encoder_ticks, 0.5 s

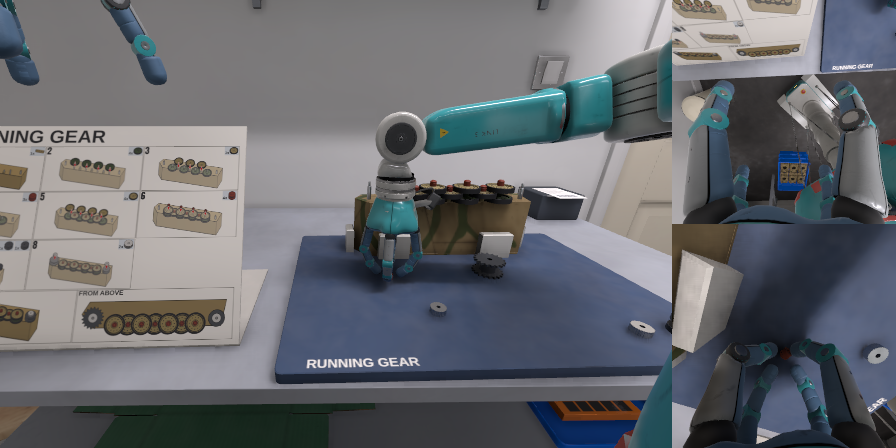R joints 31 75 -42 110 -105 82 97, 387 -412 838, 0 0 -100, -53 85 0, 25, tips 0 -19 123, 19 0 123, 0 19 123, -19 0 124. L joints 110 19 -71 75 -73 97 -10, 416 -52 1112, 0 0 -100, 0 -100 0, 126, tips 0 73 123, 73 0 123, 0 -73 123, -73 0 123. Torso joints 445. Base. Head -43 21. Camera 145 -63 1077, 68 -64 -36, -68 -73 0
2406,2905,1567,3304,856,2976,3147,25,0,-19,123,19,0,123,0,19,123,-19,0,124,3295,2265,1246,2899,1216,3146,1936,126,0,73,123,73,0,123,0,-73,123,-73,0,123,445,0,0,2048,1560,2286

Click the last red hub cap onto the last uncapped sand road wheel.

2412,2916,1576,3314,871,2986,3150,25,0,-18,123,19,0,123,0,20,123,-19,0,124,3295,2265,1246,2899,1216,3146,1936,126,0,73,123,73,0,123,0,-73,123,-73,0,123,445,0,0,2048,1560,2286
